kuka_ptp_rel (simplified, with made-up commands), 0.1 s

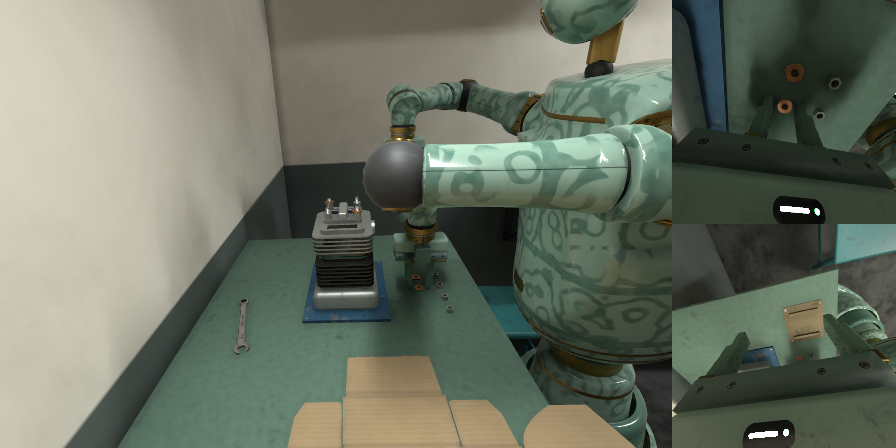R joints 122 68 -106 126 -115 108 -77, 398 -296 181, 0 0 -100, -99 -16 0, 104. L joints 101 2 -114 106 -118 79 1, 354 -36 12, 0 0 -100, -99 -15 0, 31. Torso joints 282. Base. Camera 380 678 458, 20 -90 -38, -98 -19 -6

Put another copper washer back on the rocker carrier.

L: GRIP(0.0)
